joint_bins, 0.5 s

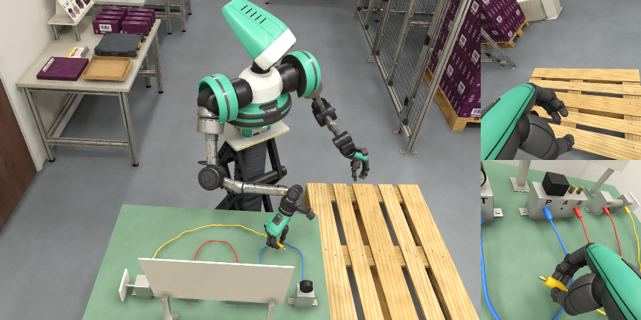R joints 26 20 -40 95 2 -113 117, 451 -182 72, 7 12 -99, 10 -99 -11, 8, tips 15 37 123, 23 60 125, 7 61 124, -10 43 56, -22 41 51. L joints 0 32 -17 126 -3 -114 118, 377 293 134, 29 -11 -95, 4 -99 12, 27, tips 15 -26 124, 23 -68 125, 6 -68 125, -10 -40 66, -22 -39 59. Torso joints 408. Base. Camera 1204 -875 1380, -63 42 -66, 53 85 3

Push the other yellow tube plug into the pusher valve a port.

135 157 132 121 178 121 192 0 128 128 128 128 128 128 128 128 128 128 128 128 128 128 128 128 128 128 128 128 128 128 71 128 128 128 128 128 128 128 128 128 128 128 128 128 128 128 128 128 128 128
